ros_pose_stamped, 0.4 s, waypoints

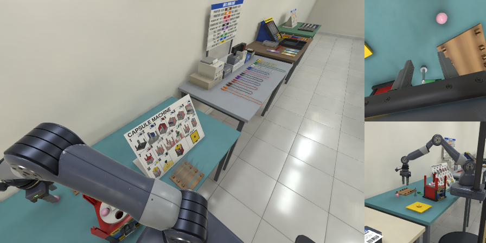R 565 279 899, -1 0 -100, 97 -23 -1, 50. Base. Camera -4 93 1560, 47 -54 -70, -75 -66 0
pose: {position: {x: 0.5652, y: 0.2789, z: 0.8991}, orientation: {x: -0.786, y: -0.619, z: 0.004, w: 0.001}}
gripper: {position: 0.0501}
base: {forward: 0.0000, left: 0.0000, turn_left: 0.000}

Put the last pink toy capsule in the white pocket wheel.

pose: {position: {x: 0.6380, y: 0.3155, z: 0.8276}, orientation: {x: -0.788, y: -0.615, z: 0.003, w: -0.002}}
base: {forward: 0.0000, left: 0.0001, turn_left: 0.000}
